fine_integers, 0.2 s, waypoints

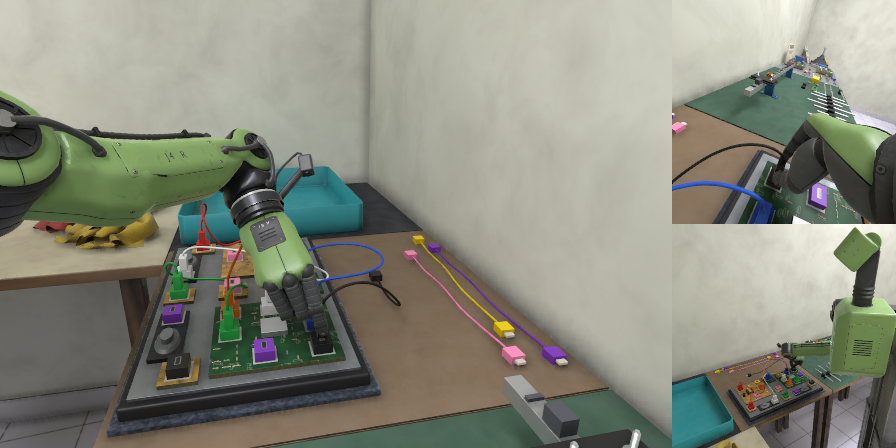R 303 -512 77, 20 -27 -94, -74 -67 4, 5, tips 15 33 124, 16 62 126, 7 45 63, -10 43 56. Base. Camera -98 -769 359, 82 47 -32, 49 -87 -1
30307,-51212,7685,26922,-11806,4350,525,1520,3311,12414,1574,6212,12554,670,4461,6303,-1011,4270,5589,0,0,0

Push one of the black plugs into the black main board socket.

30188,-51269,7467,26955,-11823,4269,0,1583,5207,11734,1849,4358,11903,666,4467,6301,-1008,4224,5596,-2,0,0
